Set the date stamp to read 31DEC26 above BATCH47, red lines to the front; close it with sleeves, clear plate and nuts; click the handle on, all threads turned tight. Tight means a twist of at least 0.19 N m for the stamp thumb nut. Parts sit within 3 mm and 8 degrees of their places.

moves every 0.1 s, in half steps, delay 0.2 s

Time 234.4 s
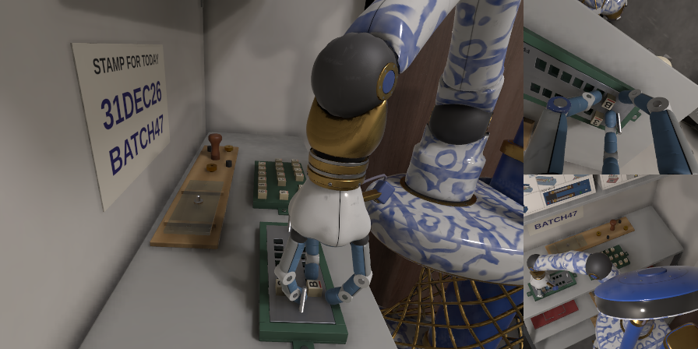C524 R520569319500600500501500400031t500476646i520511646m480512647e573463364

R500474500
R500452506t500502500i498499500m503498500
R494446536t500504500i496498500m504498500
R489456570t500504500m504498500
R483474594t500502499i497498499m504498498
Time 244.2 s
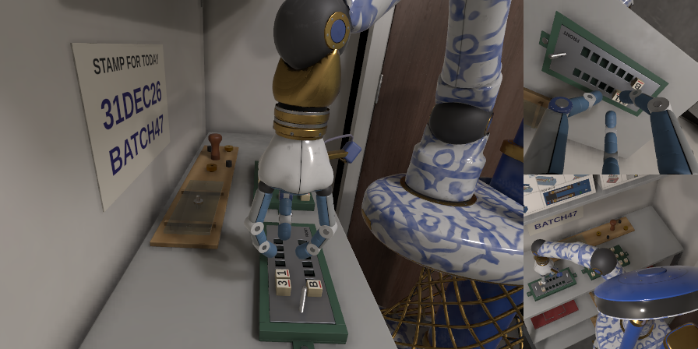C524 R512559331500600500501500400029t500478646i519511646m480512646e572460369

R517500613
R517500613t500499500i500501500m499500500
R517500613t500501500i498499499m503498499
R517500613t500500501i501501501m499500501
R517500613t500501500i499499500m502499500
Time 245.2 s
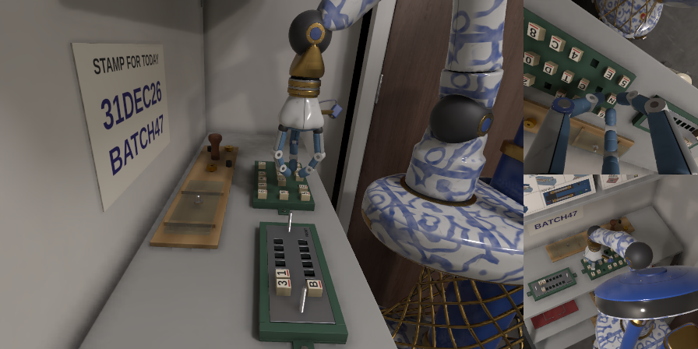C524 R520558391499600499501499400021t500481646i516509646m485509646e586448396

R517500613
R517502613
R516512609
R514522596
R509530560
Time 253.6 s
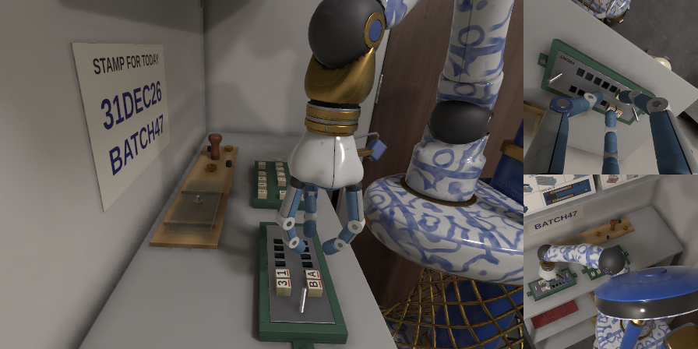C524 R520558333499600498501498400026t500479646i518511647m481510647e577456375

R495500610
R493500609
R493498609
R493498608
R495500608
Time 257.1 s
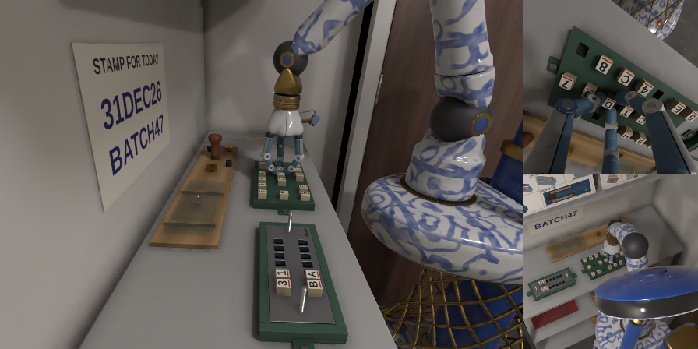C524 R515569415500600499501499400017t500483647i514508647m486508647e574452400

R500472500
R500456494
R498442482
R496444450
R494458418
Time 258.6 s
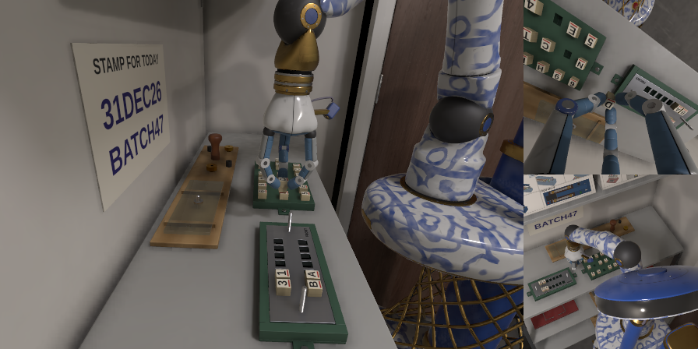C524 R512553363500600500501500400017t500483647i514508647m486508647e580451388

R496502393
R495508397
R494526411
R494544429
R496548461
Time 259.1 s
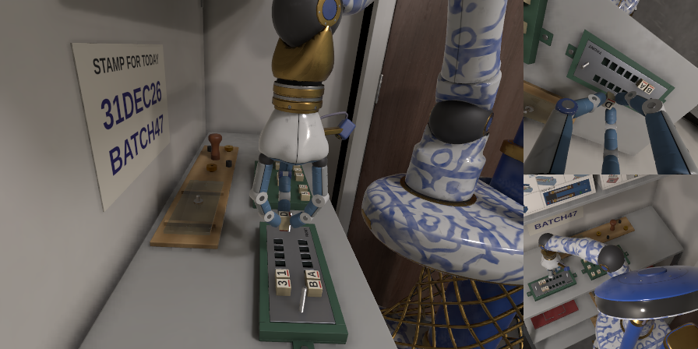C524 R511555335500600500501500400017t500483647i514508647m486508647e574457376

R500538487
R502522501
R499510502
hold
hold
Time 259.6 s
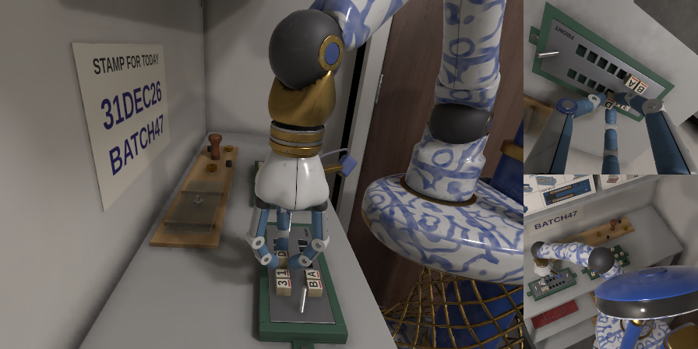C524 R510564328500600500501500400017t500483647i514508647m486508647e569462369

hold
R500502500
R500506500i496496498
R500510500
R500510500
R502508501
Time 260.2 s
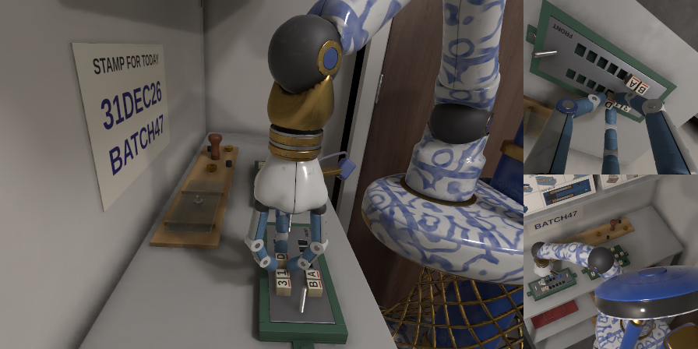C524 R510566328500600500501500400017t500483647i514508647m486508647e569463368

hold
R500500500
hold
hold
Rt500503499i497498499m502498499
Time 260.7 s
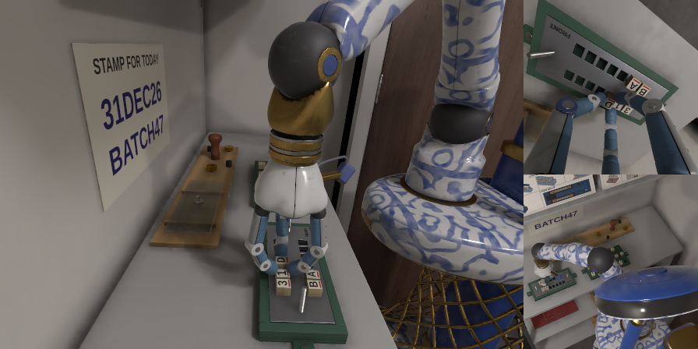C524 R510567328500600500501500400017t500483647i514508647m486508647e568463368

Rt500501500i499500500m501500500
Rt500499500i501500500m499500500
Rt500498500i501501500m499501500
Rt500498500i502501500m498501500
Rt500497500i503502500m497502500
Rt500494499i506504499m493504499
Rt500494499
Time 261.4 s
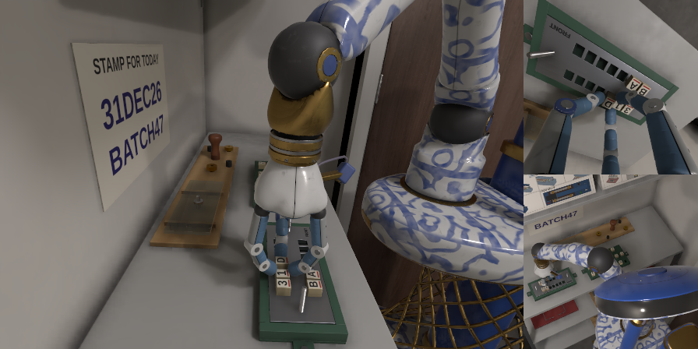C524 R510567328500600500501500400021t500481648i516509647m485509647e568463368

hold
Ri502501500m498501500
R499490502
R500468506
R502452524t500505500i497498500m503498500
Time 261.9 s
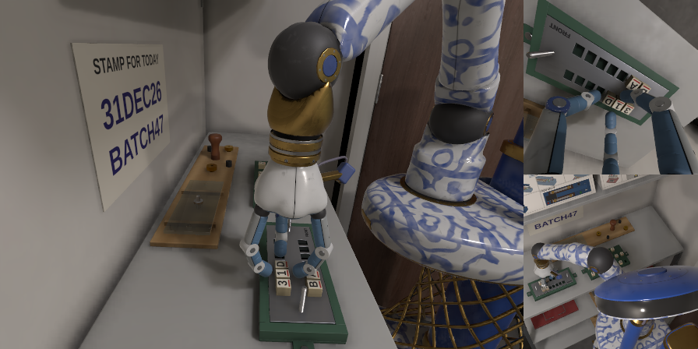C524 R510567328500600500501500400034t500475647i521512646m478512646e569463368

R504456558i496498500m504498500
R505472590t500505500
R506488608t500502499i497499499m503498499
R507496610t500501500i499500500m501500500
R508500608t500502499i498499499m502499499
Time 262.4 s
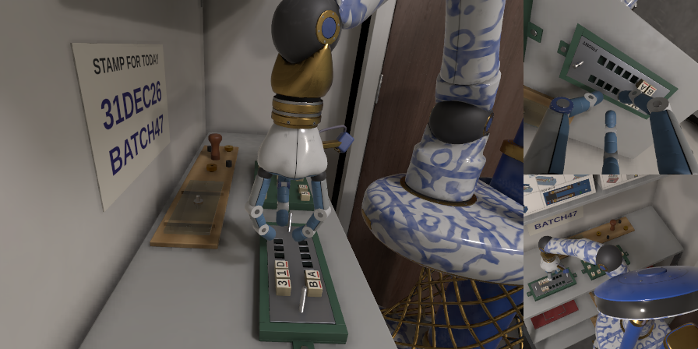C524 R511558339499600499501499400027t500479647i519511646m481511646e573457376

R506500608t500503499i497498499m503498499
R506500608
R508500608
R508498608t500498501i502501501m499501501
R507498610
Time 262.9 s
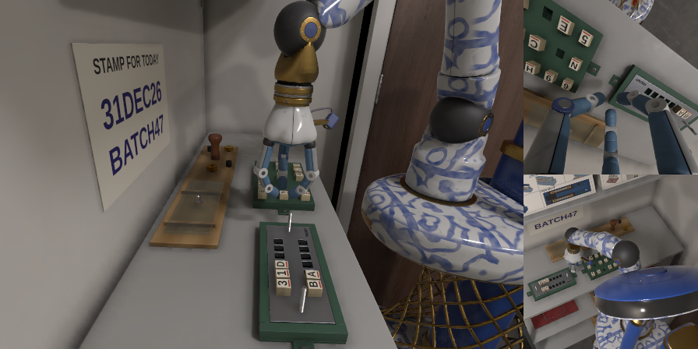C524 R513558368500600499501499400020t500482645i515509645m484509645e579451389

R506500608
R507506606
R507518599e494502513
R504526582
R502532543
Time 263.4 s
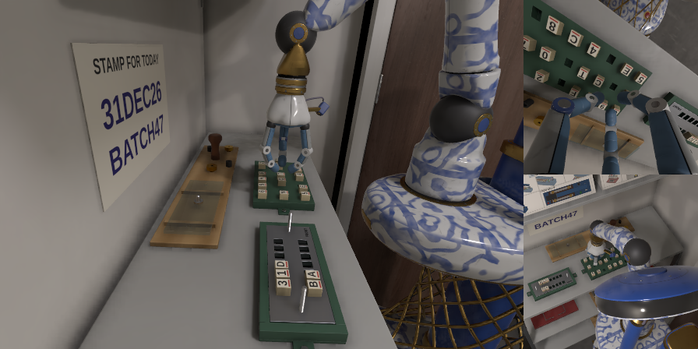C524 R515558396500600499501499400023t500481646i517510646m484510646e582449398

R501528517
R499518502
R500508500
hold
hold
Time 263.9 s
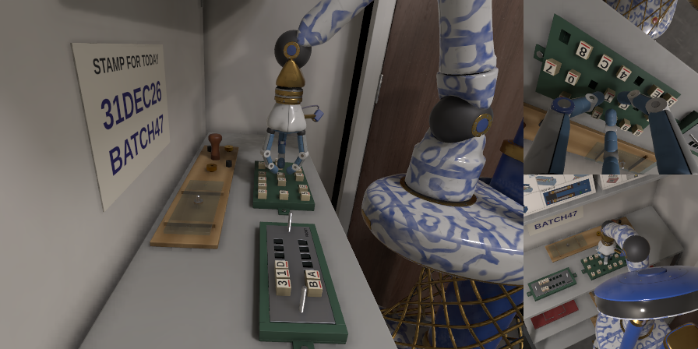C524 R515565407500600499501499400023t500480646i517510646m484510646e578451398

hold
R498510499
R500520500
R500520500
R500512500
R500506500
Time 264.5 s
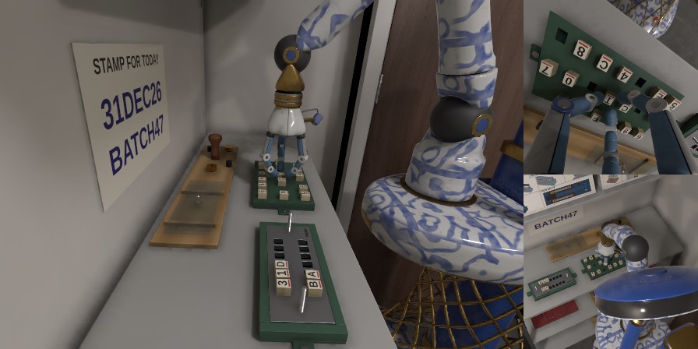C524 R515567407500600499501499400023t500480646i517510646m484510646e576451398

hold
hold
Rt500502500i499499500m501499500
Rt500504500i497498500m503498500
Rt500505500
Rt500505500i496498500m504498500
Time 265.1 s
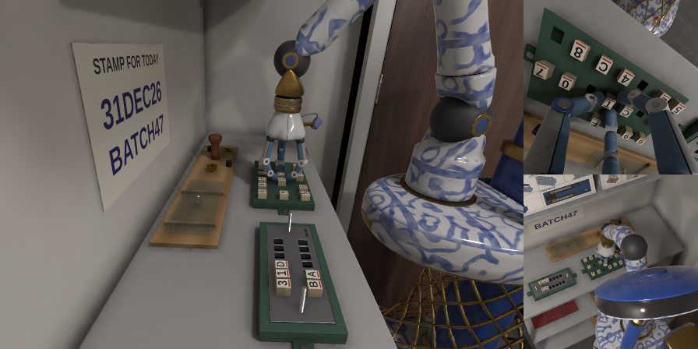C524 R515569407500600499501499400023t500481646i517510646m484510646e575452398

Rt500501500i500501500m500499500
Rt500503498i496498498m504497498
hold
R501496498t500505498i495497498m505497498
R500488500
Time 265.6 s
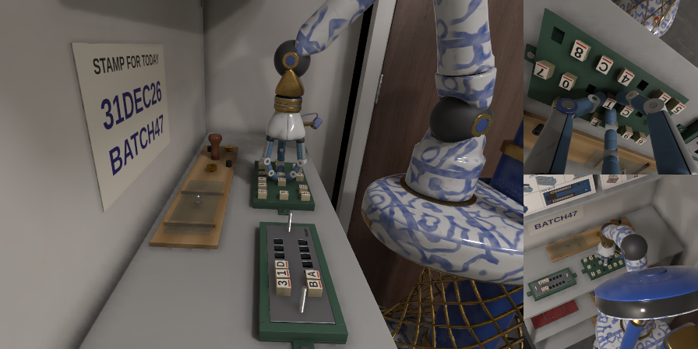C524 R515569407500600499501499400018t500483647i515509646m485508647e575452398

R500480500
R501472498
R501456492
R501440479
R503444448
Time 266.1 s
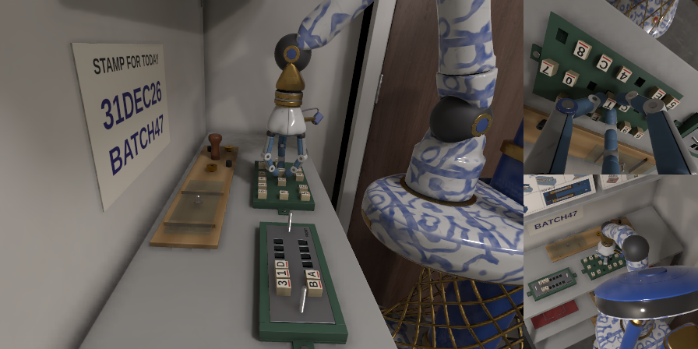C524 R515565407500600499501499400017t500484647i514509646m486508647e578451398

R505460415
R505480396
R507492391
R508500389
R508500389
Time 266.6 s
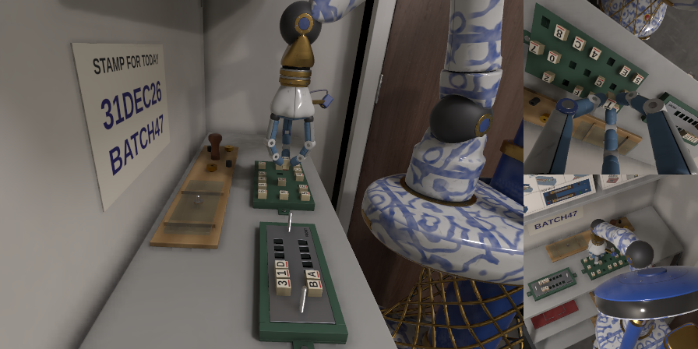C524 R516554391499600500501500400017t500484647i514509646m486508647e586448397

R506500388
R507500391
R507500391
R507500391
R508502389e483516450
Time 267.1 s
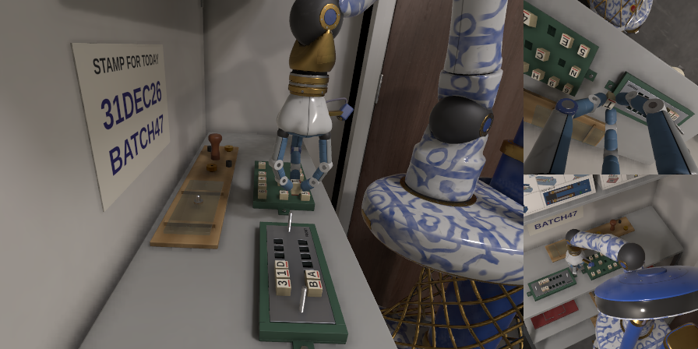C524 R518554362500600501501501400017t500484647i514509646m486508647e583450389

R507508391
R507526405
R504544425
R502546456
R501538484
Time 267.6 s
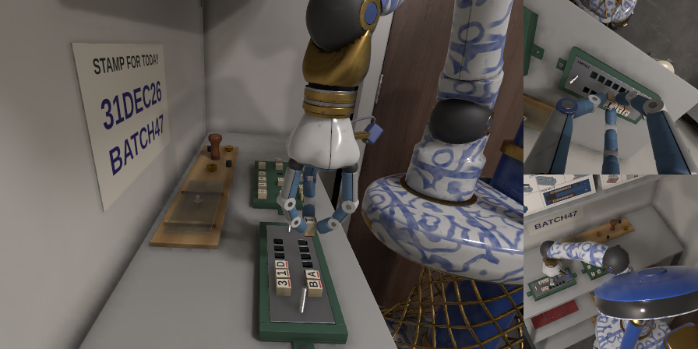C524 R520556334500600501501501400017t500484647i514509646m486508647e578455376

R500524500
R499510502
R499502502i497496499m505497498
hold
hold
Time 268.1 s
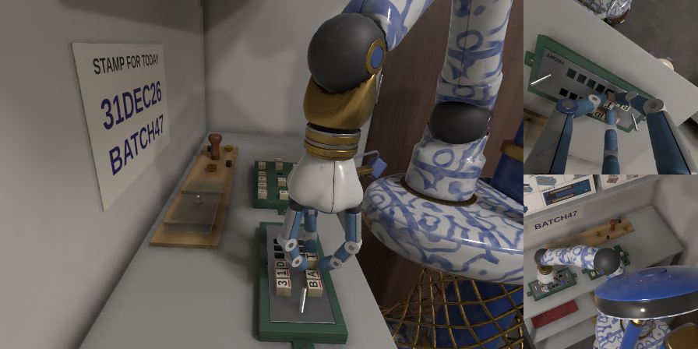C524 R520564328500600500501500400017t500484647i514509646m486508647e574458371

hold
R500504500i495497498
R499508502498500499500
R499512502
R500510500
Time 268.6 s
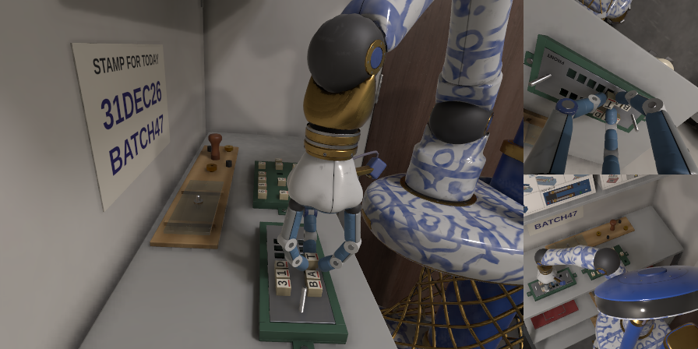C524 R520565328500600500501500400017t500484647i515508647m486509647e574458371

R501508498
hold
R500504500
Ri494498497m503498498
R500502500
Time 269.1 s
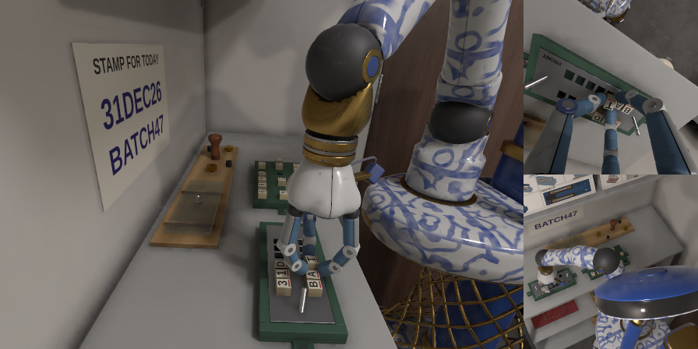C524 R520566328500600499501499400016t500484647i516508647m487508646e573459371

R500496500
R500488500
hold
hold
hold
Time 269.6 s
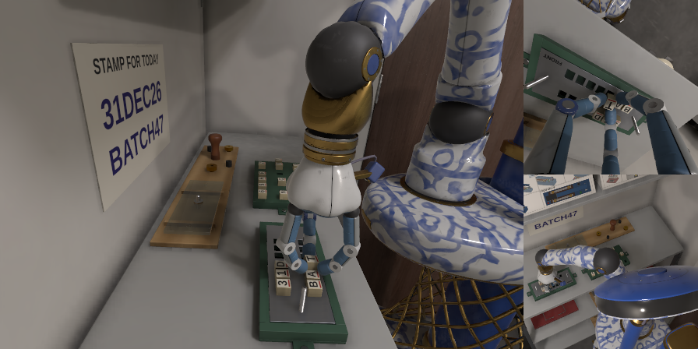C524 R520565328500600499501499400017t500484647i515509647m486508646e574459371

hold
hold
R500498500
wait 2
R500500500501506490500
R499500502503512480500t500503499m504499499
R497500501501510484500
hold
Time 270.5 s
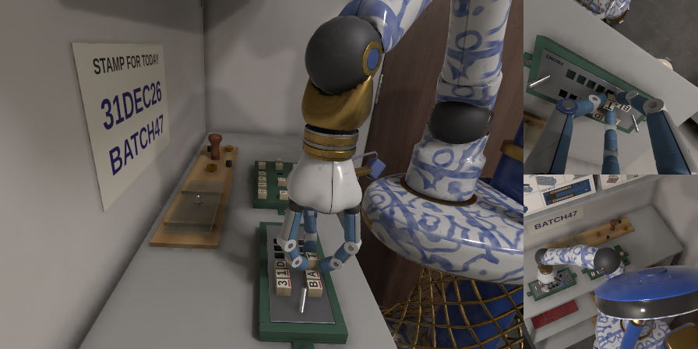C524 R521565328503600499499499400017t500485647i515509647m486508646e573459371

hold
R500498500
hold
hold
hold
hold
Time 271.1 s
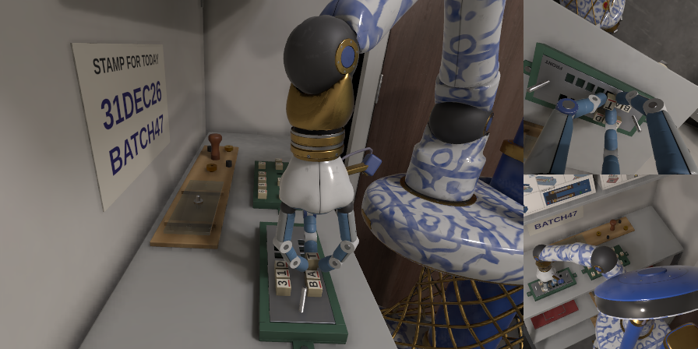C524 R520565328510600500495500400017t500484647i515509647m486508647e570461371

hold
R500500513499502502500
R499500523
R499500521501502504500
R500500513
R501500509
R499500508500502500500
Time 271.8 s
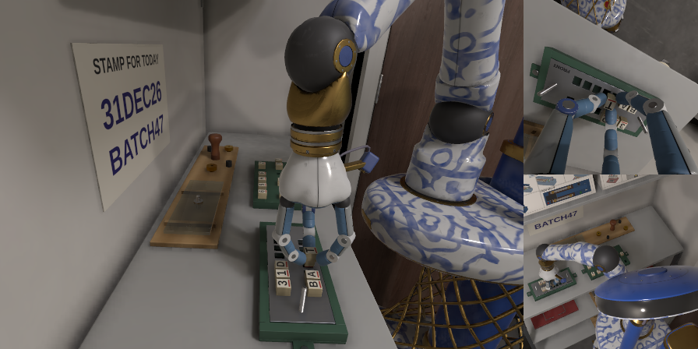C524 R520565332507600500494500400017t500484647i515509647m486508647e572459373

hold
hold
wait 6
R500502500
R501506498499498502500
R503510499
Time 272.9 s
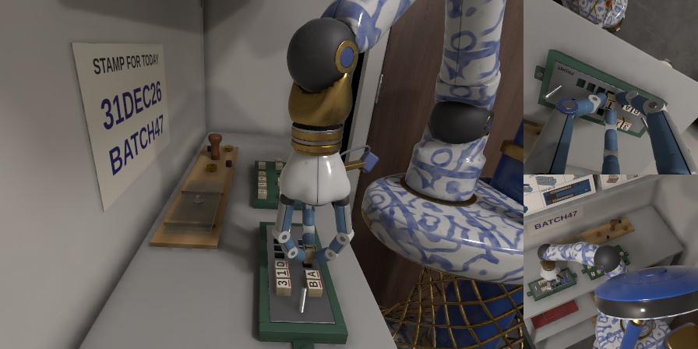C524 R520565333507600500493500400017t500484647i515509647m486508647e572459373

R502512501
hold
hold
hold
R500508500
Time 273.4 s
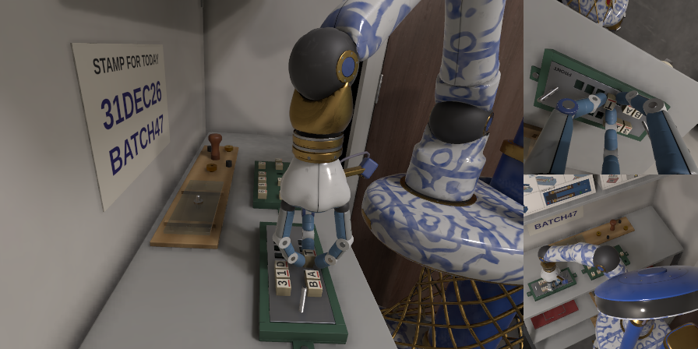C524 R520567333507600499494500400017t500484647i515509647m486508647e571459373

R500514500t500502499i495498498m503499499
R500512500t500501500i498499500m501500500
Rt500499500i501500500m499500500
Rt500499500i501501500m498501500
Rt500498499i502501499m497502500
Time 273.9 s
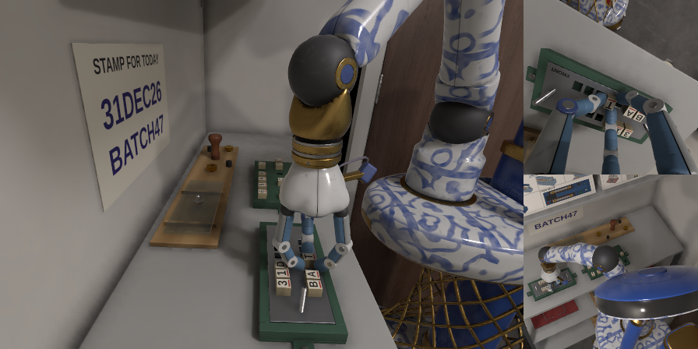C524 R520569333506600499494500400017t500484647i516509647m487508646e571460372

Rt500497500i502501500m496502501
R500502500t500496500i504502500m494504501
Ri502501500m493504501
Rm492505501
Rm492505502
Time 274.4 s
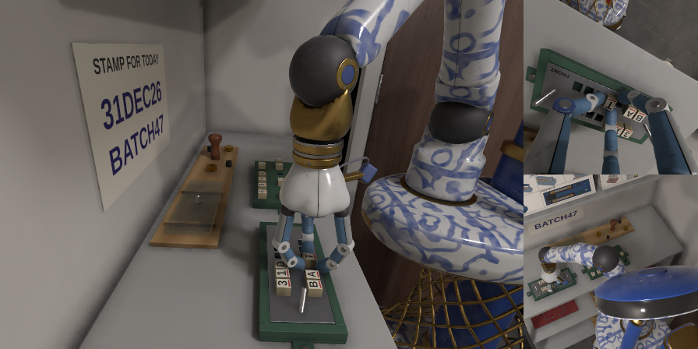C524 R520569333506600499494500400022t500481647i518510647m486508646e571460372

R498500499i499500500
R498490499501498503500t500501500m492503503
R498480499501496504500m492503503
R500480500500492506500
R502484501501488509500t500499500m500499500
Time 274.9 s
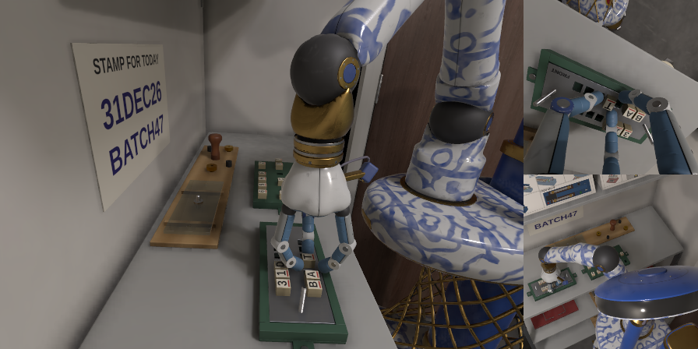C524 R521568333505600500494500400027t500479647i519511647m482512646e571459372

R500490500t500499500m504498499
R500494500499496504500
R500498500m504498499
R502498501500500500500
hold
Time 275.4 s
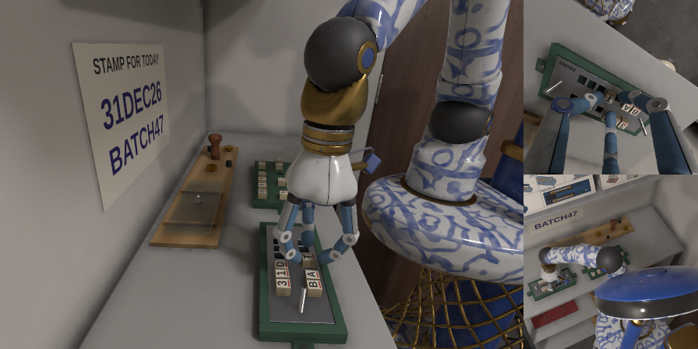C524 R520565333500600499501499400028t500479647i518511647m480512647e575457374

hold
R500500500
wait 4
R500510500
R500520500
R500520500
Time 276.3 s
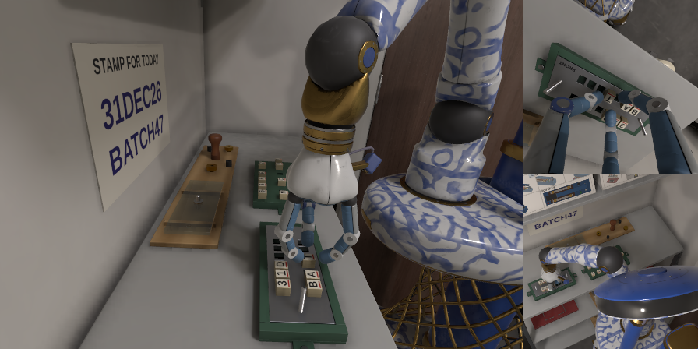C524 R520564333500600500501500400026t500479647i518511647m482511647e575457374

R500512500
hold
R500502500
Rt500503500i498498500m502499500
Rt500506500i496497500m504497500
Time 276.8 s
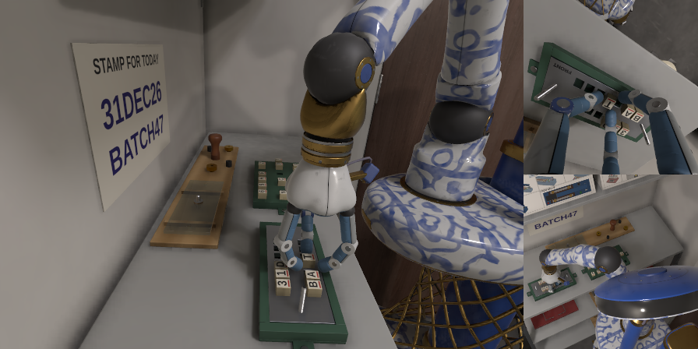C524 R521568333500600500501500400026t500479647i518511647m482511647e573458373

Ri496497500
Rt500506500i495498500m504497500
Rt500501500i495497500m502499500
Rt500503498i496498498m504498498
Rt500504497i496497497m505497497
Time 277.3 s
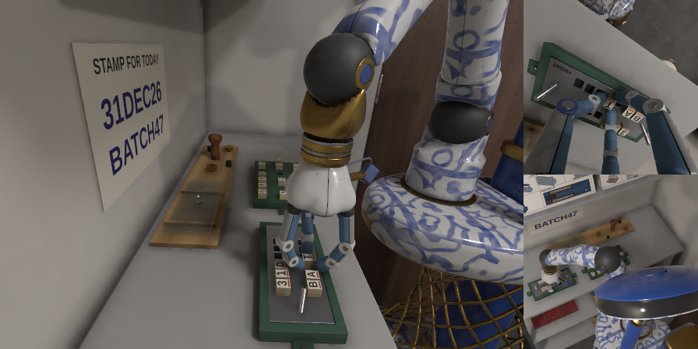C524 R520568333500600500501500400018t500484647i515509647m485508647e573458373

R500496500i496498497
R500488500
R500480500m504498498
R500476500
R499484489
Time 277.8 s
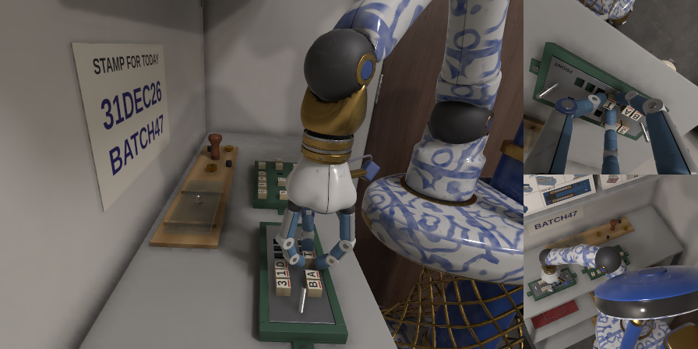C524 R521566333500600500501500400017t500484646i514508647m485508646e574458373

R499494478
R501502479
R501500485
R501500492
R499500496
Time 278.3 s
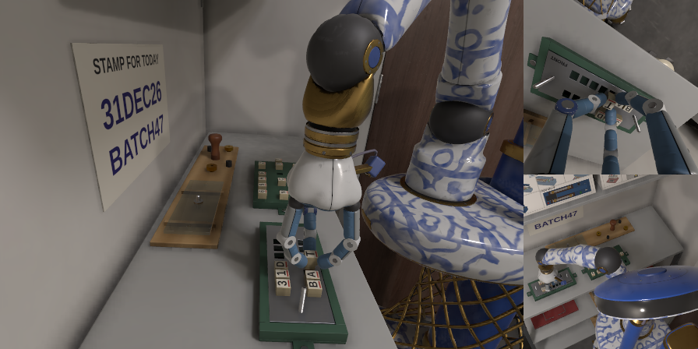C524 R520564329500600500501500400017t500484646i514508647m485508646e574458372

hold
R500500500
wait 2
R500502500
R499506502
R499510502
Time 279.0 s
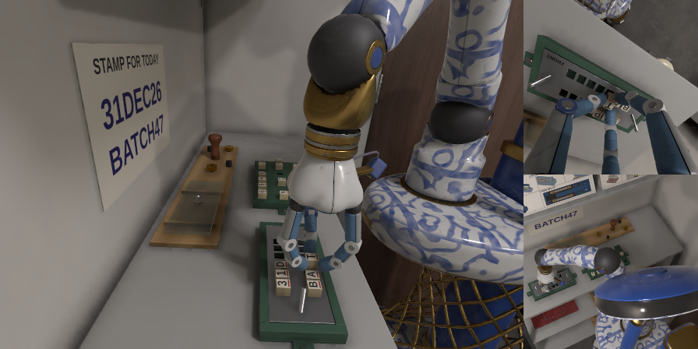C524 R520565328500600500501500400017t500484646i514508647m485508646e574458372

R500512500
hold
R502502501
hold
Rt500503499i496497498m504497498
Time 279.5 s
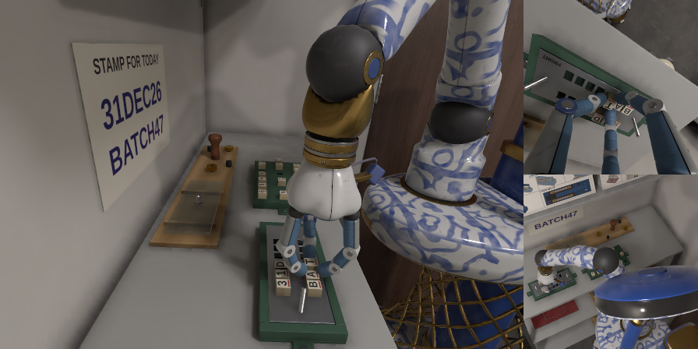C524 R520567328500600500501500400017t500484646i514508647m485508646e573459371

Rt500502499i497498498m503498498
Rt500501500i499499500m501499500
Rt500499500i500501500m500501500
Rt500499500i501501500m499501500
Rt500498500i502501500m498501500
